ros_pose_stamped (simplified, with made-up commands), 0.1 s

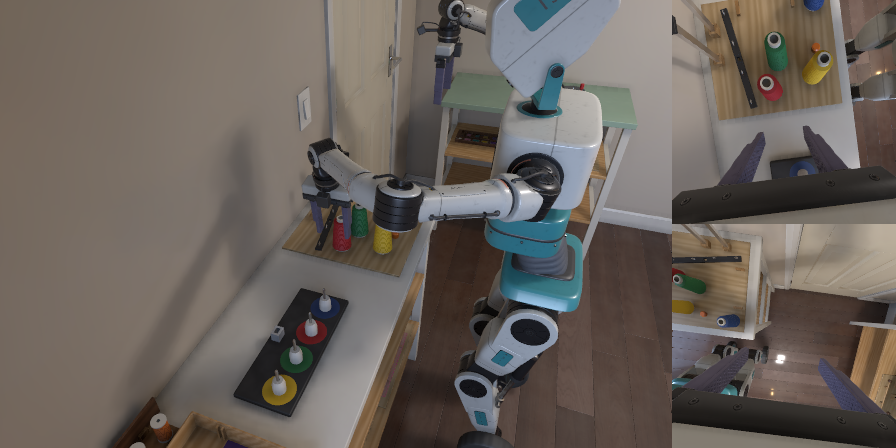R 367 -358 348, 0 0 -100, 0 -100 0, 128. L 516 221 156, 0 -14 -99, -100 -2 0, 70. Base. Camera 88 1150 947, 33 -73 -60, -92 -39 -3
right_pose: {position: {x: 0.3667, y: -0.3579, z: 0.3477}, orientation: {x: 1.000, y: 0.000, z: 0.000, w: 0.001}}
right_gripper: {position: 0.1280}
left_pose: {position: {x: 0.5158, y: 0.2214, z: 0.1561}, orientation: {x: 0.712, y: -0.698, z: 0.049, w: 0.051}}
left_gripper: {position: 0.0699}
base: {forward: 0.0000, left: 0.0000, turn_left: 0.000}

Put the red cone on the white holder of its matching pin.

right_pose: {position: {x: 0.3670, y: -0.3579, z: 0.3473}, orientation: {x: 1.000, y: 0.000, z: 0.000, w: 0.000}}
left_pose: {position: {x: 0.5267, y: 0.1747, z: 0.1682}, orientation: {x: 0.713, y: -0.700, z: 0.028, w: 0.025}}
base: {forward: -0.0001, left: 0.0000, turn_left: 0.000}
